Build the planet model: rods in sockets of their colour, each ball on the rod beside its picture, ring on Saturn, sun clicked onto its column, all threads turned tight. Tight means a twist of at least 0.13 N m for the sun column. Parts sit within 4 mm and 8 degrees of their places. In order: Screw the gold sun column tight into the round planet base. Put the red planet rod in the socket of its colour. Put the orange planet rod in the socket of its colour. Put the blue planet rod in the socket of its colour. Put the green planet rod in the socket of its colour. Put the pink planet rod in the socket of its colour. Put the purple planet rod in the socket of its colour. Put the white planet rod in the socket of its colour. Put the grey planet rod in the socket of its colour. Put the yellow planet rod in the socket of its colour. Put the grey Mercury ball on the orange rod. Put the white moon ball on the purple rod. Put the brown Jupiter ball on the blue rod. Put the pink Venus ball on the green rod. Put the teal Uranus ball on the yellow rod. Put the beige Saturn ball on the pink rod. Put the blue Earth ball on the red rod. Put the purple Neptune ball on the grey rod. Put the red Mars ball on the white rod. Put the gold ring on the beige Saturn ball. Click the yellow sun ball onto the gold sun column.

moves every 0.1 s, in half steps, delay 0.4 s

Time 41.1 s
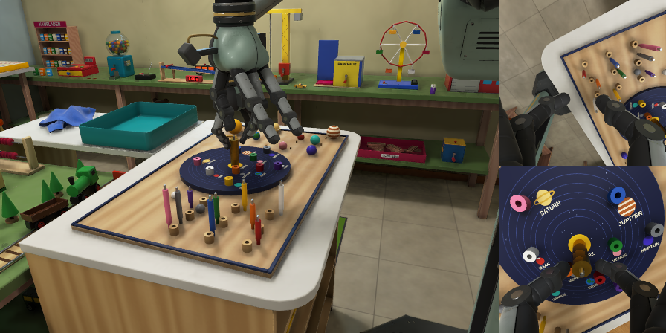C524 R488587489505600502581495559029t500476645i523602629m500523646r477602629e545480518 L495547396500600500435500576030t500525645i523399631m500477647r477399631e533451336

R502498500498410500500
R504498501498420500500
R502498502500424500500
R503498503500442500500
R504498501500472500500
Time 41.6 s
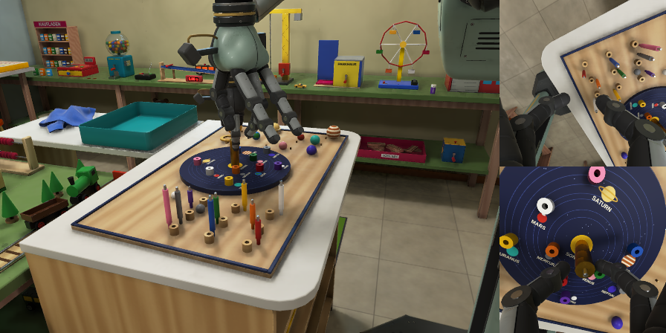C524 R488587489499600505489495599029t500476645i523602629m500523646r477602629e546477519 L495547396500600500435500576030t500525645i523399631m500477647r477399631e533451336

hold
hold
hold
R500498502t500504500m500497500
Rt500505500m500496500
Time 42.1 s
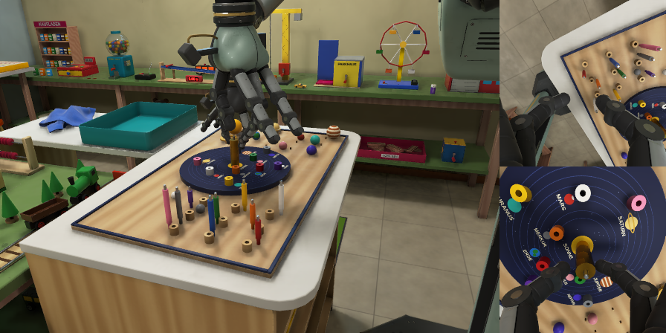C524 R488587489497600503431495572029t500476645i523602629m500523646r477602629e546472518 L495547396500600500435500576030t500525645i523399631m500477647r477399631e533451336

R499498504t500505500m500496500
R499500504500504502500t500505500m500496500
R502500502500522502500t500505500m500496500
R503500503500544500500t500501500m500496500
R502502502500572500500t500506498m500492498
R502502502500594500500t500519492i500496504m500474488r500496504
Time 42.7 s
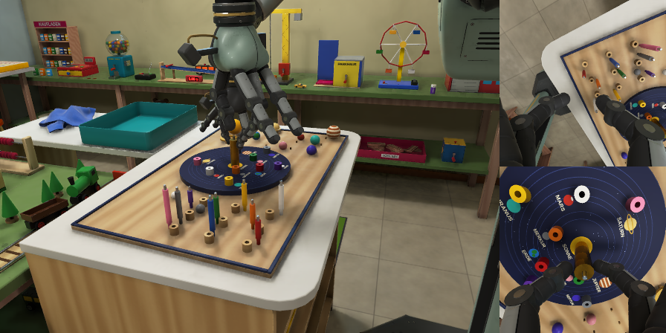C524 R487587489496600503430495571023t500479645i523602629m500520646r477602629e546472518 L495547396500600500435500576030t500525645i523399631m500477647r477399631e533451336

R502502502500604500500t500530484i500494505m500459474r500494505
R502502502500602500500t500533481i500494505m500455468r500494505
R503500503500590500500i500494505r500494505
R503500503500576500500i500494505r500494505
R504500501500570500500i500493505r500493505
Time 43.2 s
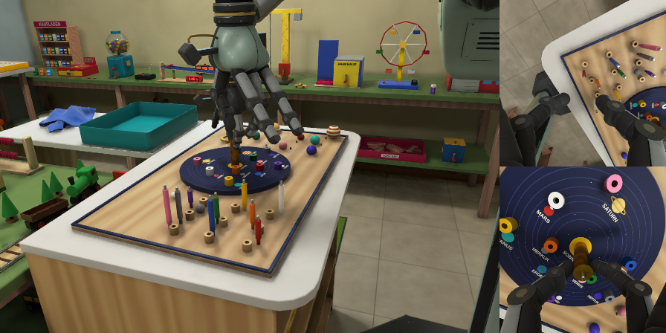C524 R487587490498600504474496596017t500481645i523602630m500517646r477602630e546477519 L495547396500600500435500576030t500525645i523399631m500477647r477399631e533451336

R504498501500568500500
R504498501500564500500
R504500501500562500500i500496503r500496503
R504498501500562500500i500495503r500495503
R504498501500558500500e498512498
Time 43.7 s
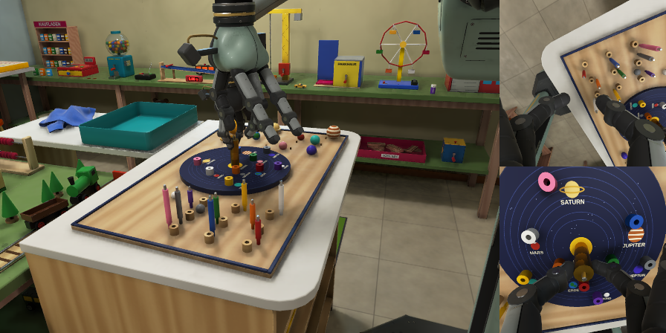C524 R487588490503600503552496585015t500483644i523593637m500516646r477593637e545484521 L495547396500600500435500576030t500525645i523399631m500477647r477399631e533451336

R504498501500476500500i500499500m500455469r500499500
Ri500499500r500499500
Ri500498501r500498501
Ri500496502r500496502
hold
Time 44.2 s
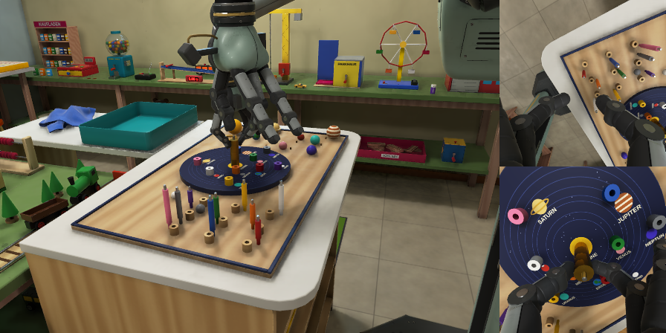C524 R487588490505600501588495547015t500483644i523586642m500516646r477586642e545489522 L495547396500600500435500576030t500525645i523399631m500477647r477399631e533451336

R504498501500504502500
R504500501500516502500t500531483i500497501r500497501
R504500499500524500500
R504502499500528500500
R504502499500522500500i500498501r500498501
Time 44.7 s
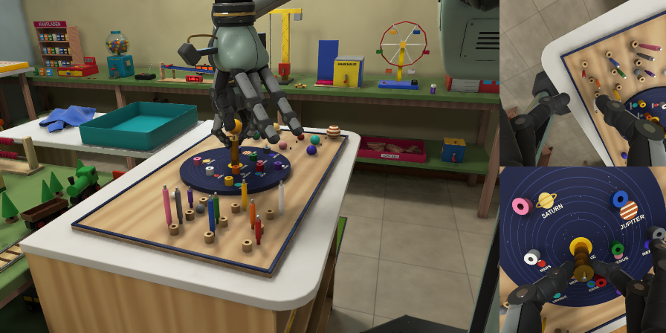C524 R487588490505600502580495559015t500483644i523582644m500516646r477582644e545487521 L495547396500600500435500576030t500525645i523399631m500477647r477399631e533451336

hold
hold
R504502499498502500500
hold
L502498498500498500500
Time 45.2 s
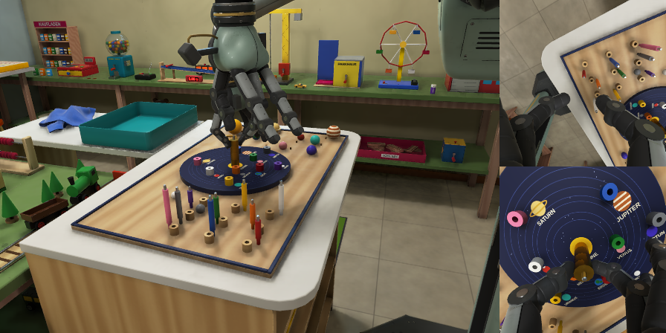C524 R487588490505600501590495543015t500483644i523579645m500516646r477579645e545488521 L495547396500600500435500576030t500525645i523399631m500477647r477399631e533451336

L501496494
L501496488500496502500
L501496486502494502500e510500492
L501496484502492502500e512498490
L502496480502490502500e515500489
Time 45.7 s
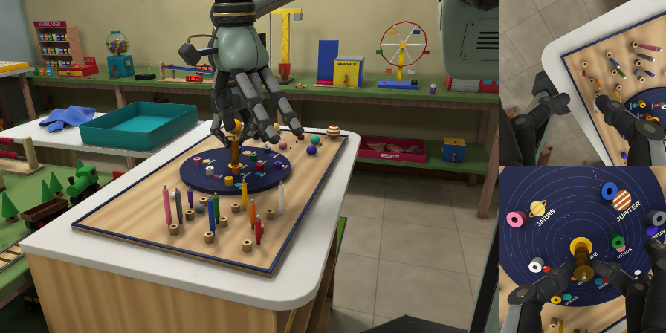C524 R487588490505600501590495542015t500483644i523578645m500516646r477578645e545489522 L495547396500600500434500575030t500525645i523399631m500477647r477399631e533451336

L503496478502490500500e515504487
L501496476502490500500e515506485
L502498474502488502500e516506483
L504498472502486502500e518508481
L506500473504486501500e521512480
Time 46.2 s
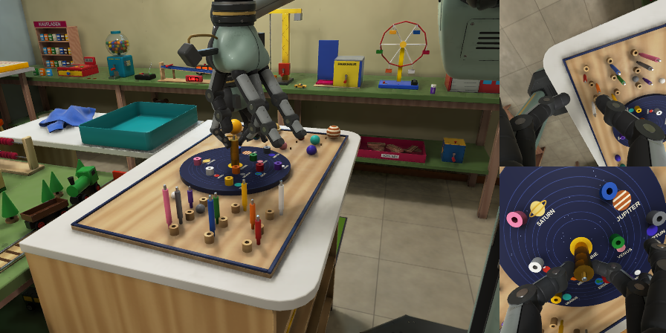C524 R487588490505600501590495542015t500483644i523578645m500516646r477578645e545489522 L495546392499600501430498571030t500525645i523399631m500477647r477399631e536452333

L507502475506486499500e523514478
L509504475506486499500e523516478
L511506478506486499500e521520478
L510510480506486499500e519524477
L512512484506486499500e517528479
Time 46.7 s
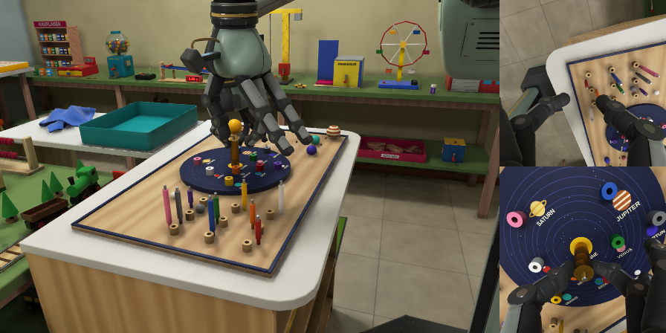C524 R487588490505600501590495542015t500483644i523578645m500516646r477578645e545489522 L495546384497600505421495561030t500525645i523399631m500477647r477399631e542455326

L515514489509486498500e517532479
L516516493509488498500e517534479
L515518499509488496500e512536480
L515520505511490496500e507544485
L516522512511492496500e505548485
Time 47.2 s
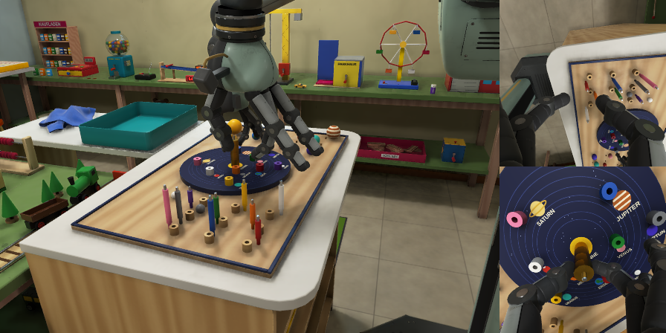C524 R487588490505600501590495542015t500483644i523578645m500516646r477578645e545489522 L497549379498599512414492550030t500525645i523399631m500477647r477399631e549462319

L517522518511494494500e499550487
L515522524511494494500e493552492
L515522528509496494500e489552494
L515520534509500496500e484552501
L514518538509502496500e481548502
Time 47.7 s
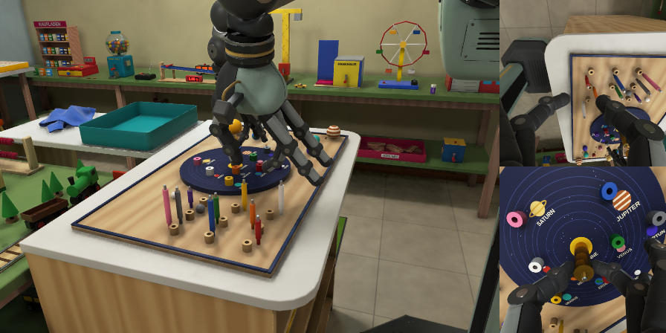C524 R487588490505600501590495542015t500483644i523578645m500516646r477578645e545489522 L501555380500598522409491540030t500525645i523399631m500477647r477399631e553472314

L514518542509502496500e476546507
L513516544507504495500e471542510
L511512545505506495500
L513510546503506495500
L511508543503508497500
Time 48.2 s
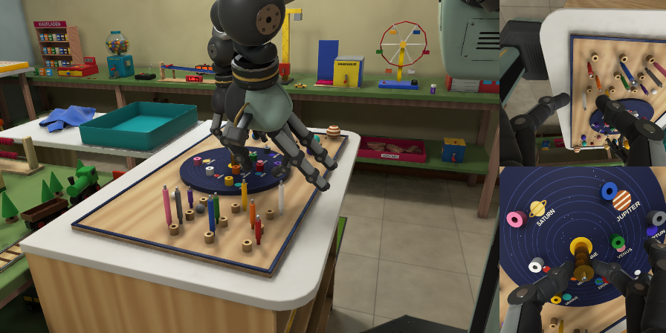C524 R487588490505600501590495542015t500483644i523578645m500516646r477578645e545489522 L504561389504595531408492538030t500525645i523399631m500477647r477399631e551484313

L510506541502510498500
L510504539500510500500
L509500537498510502500
L507500532496510501500e460508526
L506500528494510501500e462480525
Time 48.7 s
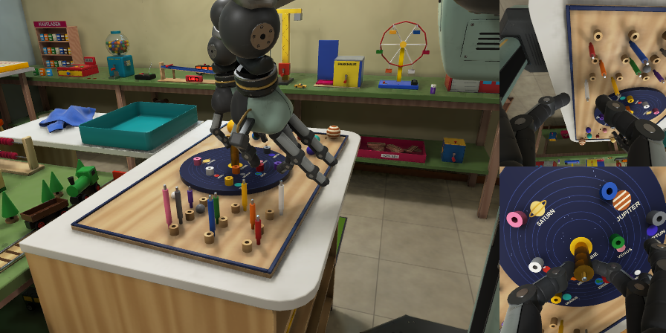C524 R487588490505600501590495542015t500483644i523578645m500516646r477578645e545489522 L507565401510593534410494544030t500525645i523399631m500477647r477399631e543494317

L504496521493510503500
L503496517491510502500e466478524
Re501508496 L501498513491508504500e468458524
L498492510489508506500e468452524
Rm500455467 L497492505489508506500e472464525
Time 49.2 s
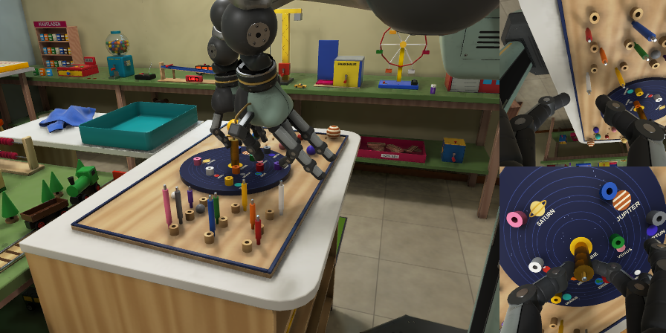C524 R487588490505600501590495542015t500483644i523578645m500516646r477578645e545488522 L508565409513595530415495552030t500525645i523399631m500477647r477399631e533497323

L496494499489506506500e479472522
L495492497489504506500
L495490495489504506500e482472519
L493490492489504506500e484470519
L492492490491504506500e490466518
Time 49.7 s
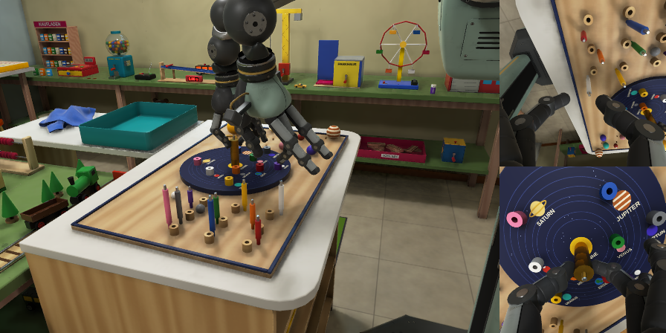C524 R487588490505600501590495542015t500483644i523578645m500516646r477578645e545489522 L507565411511597520419497559030t500525645i523399631m500477647r477399631e526488329

L494492491491502506500e490474516
L492488490491502506500e490478516
L492490488491500504500e493476513
L494492489493500505500e498474512
L494492491493500505500
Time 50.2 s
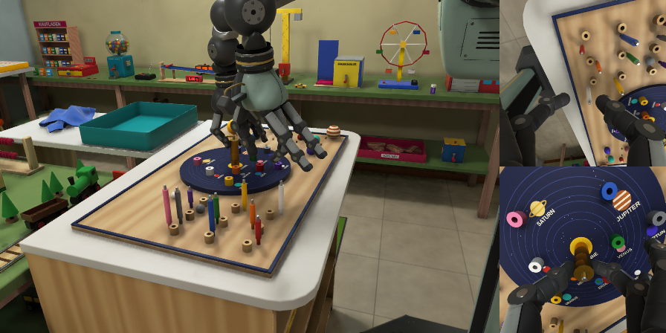C524 R487588490505600501590495542015t500483644i523578645m500516646r477578645e545489522 L504563409506599510421499562030t500525645i523399631m500477647r477399631e522480333

L496492491493500505500
L497492493495500503500e496488509
L499494496497500503500e498486508
L499496496498500502500
hold
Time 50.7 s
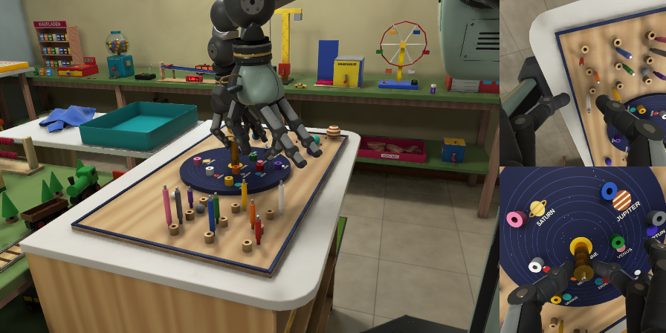C524 R487588490505600501590495542015t500483644i523578645m500516646r477578645e545489522 L502561406502600503422500562030t500525645i523399631m500477647r477399631e521474336

hold
hold
R504500499t500521491m500467482 L504518501498500500500t500497500i500498498m500502500r500498498
R505498497t500505498m500491497 L504542501497500497500t500495500m500505500
Rt500499500m500500501e497490493 L502562500495500495500t500495500
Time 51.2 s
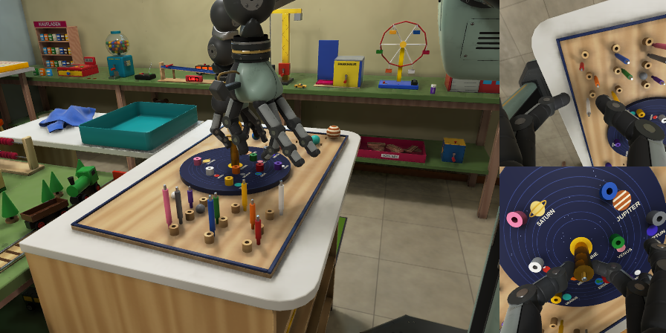C524 R487588490505600501590495542015t500483644i523578645m500516646r477578645e545489522 L501560404500600500422500562030t500525645i523399631m500477647r477399631e521472337

R504498499m500501500 L502572502495500495500t500495500m500505500r500498498
L502572500495500497500t500496499i500498498m500505499
R504494499t500500499m500500499 L502566500497500497500t500486495i500501500m500520492r500501500e476518528
R506474499t500497499m500502499 L504550501497500497500t500498500i500498498m500502500r500498498
R505450503t500494500i500510495m500504500r500510495 L504534501t500491497i500499499m500512495r500499499
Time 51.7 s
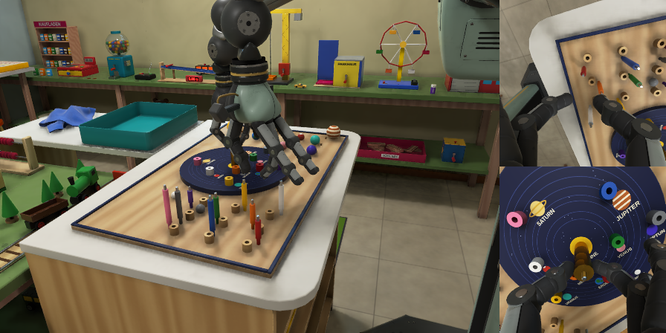C524 R487588490505600501591495542019t500481644i523578645m500518647r477578645e545488522 L501570404503600497422504562022t500521645i523400631m500481647r477400631e518475339

R512422511502494500500t500494500i500514492m500505500r500514492e510436508 L504516501500500500500t500504502i500496496m500491504r500496496
R522406521500488502500t500496501i500514492r500514492e519420525
R540408535500484502500i500513491r500513491e531424547
R555422550500484500500i500512491r500512491e541426558 Li500494494r500493494
R562434562498480500500i500510492r500510492e549432566 Li500493494
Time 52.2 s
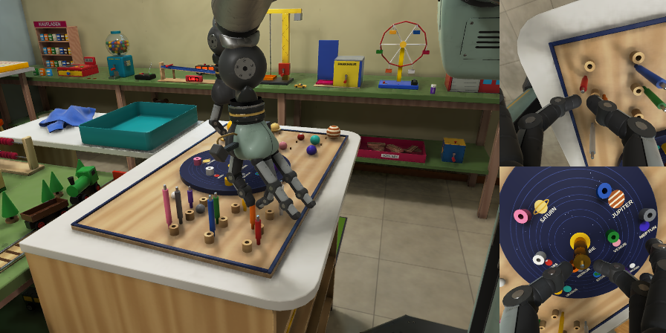C524 R487580490505600501590495542026t500478644i523582643m500521646r477582643e545484523 L501585404506600494422509562002t500513643i523402633m500493643r477402633e513479346

R567446568498478500500e556446573 L502498502r500496496
R575458569500478500500 Li500496496
R575466569500478500500m500499500 Li500499499r500500499
R577472572498478500500 Lr500496497
R576476574498478500500 Lr500496496
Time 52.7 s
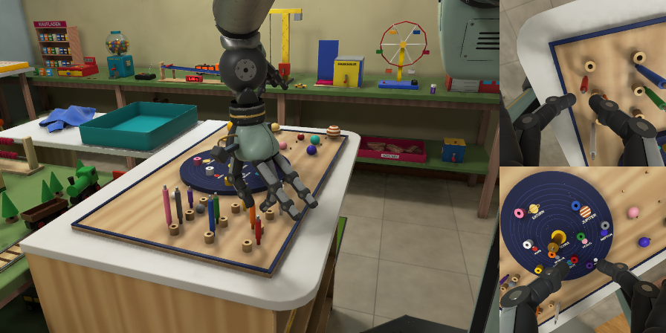C524 R498560500503600501583497555032t500475645i523599632m500524646r477599632e556462537 L501585404506600494422508562014t500517645i523401632m500484647r477399630e513480346

R578480576500478502500
R580482574500476502500 Lr500499499
R580484574498476500500e586492555
R578486574498478500500e590496550
R578488574500478500500
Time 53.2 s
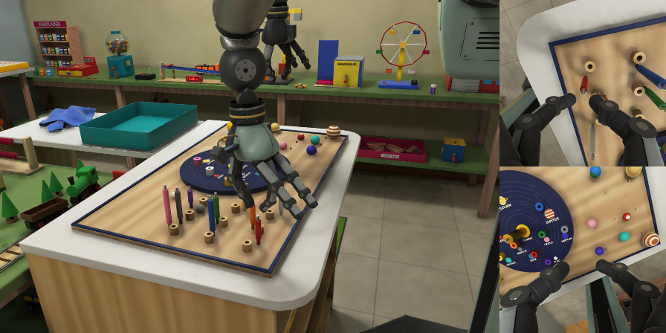C524 R520551521501600501568498573031t500475645i523602629m500524646r477602629e575454558 L501585404506600494422509562015t500517645i523397629m500484647r477398630e513480346

R578488574500476500500
R576490574500476500500
R576492574500478500500
R573496569498480500500e589530525
R568500564498480500500
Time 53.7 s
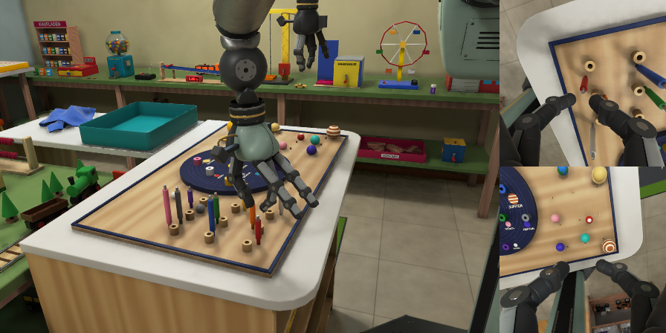C524 R539547540500600500553500585031t500475645i523602629m500523646r477602629e601453574 L501585404506600494422509562015t500517645i523397629m500484647r477397629e513480346

R551506548500484498500
R533512529502490498500
R516508514
hold
hold
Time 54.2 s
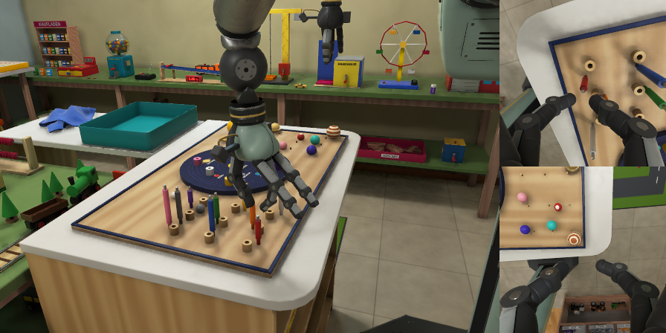C524 R560546561498600498533502594031t500475645i523602629m500523646r477602629e628462584 L501585405506600494422509562015t500517645i523397629m500484647r477397629e513480346

hold
hold
hold
L500500498
R501500496
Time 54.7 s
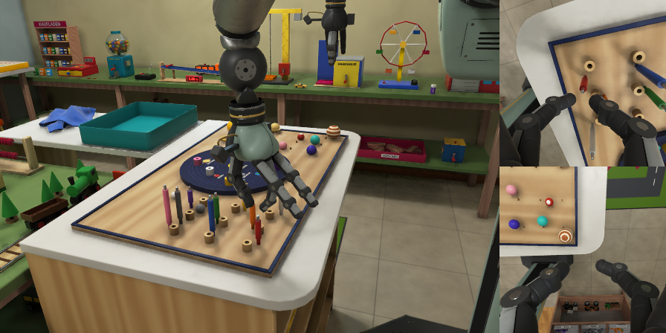C524 R563548564499600499530501595031t500475645i523602629m500523646r477602629e633465585 L501585405506600494422509562015t500517645i523397629m500484647r477397629e513480346

hold
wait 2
L505508497
L507516495
L507522495
L505524497
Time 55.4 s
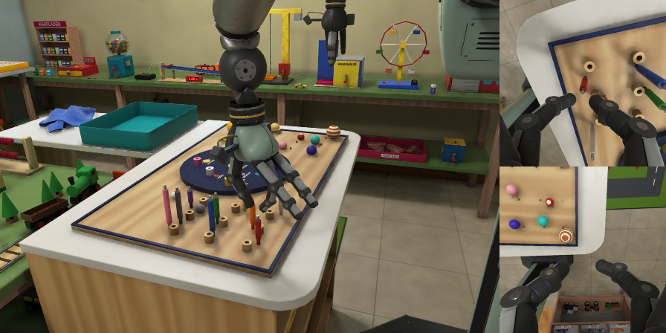C524 R563548563499600499530501595031t500475645i523602629m500523646r477602629e632465585 L501585404506600494422509562015t500517645i523397629m500484647r477397629e513480346

L502520498
L502510500
L502502500
L500500500500500500500
hold
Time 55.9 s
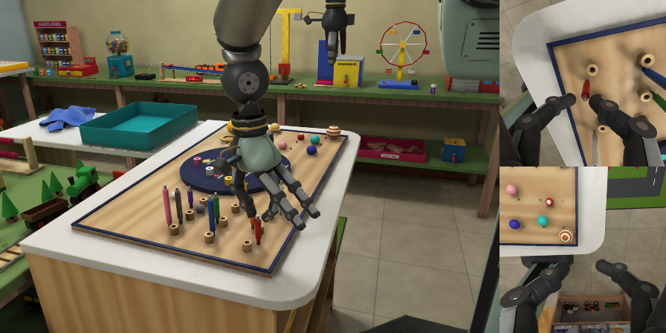C524 R563548563499600499530501595031t500475645i523602629m500523646r477602629e632465585 L502590404506600494422509562015t500517645i523397629m500484647r477397629e512482346

hold
L502498498t500499500m500502500
Lt500496500m500505500
hold
Lt500496500m500505500
Lt500496500m500505500
Lt500496500m500505500
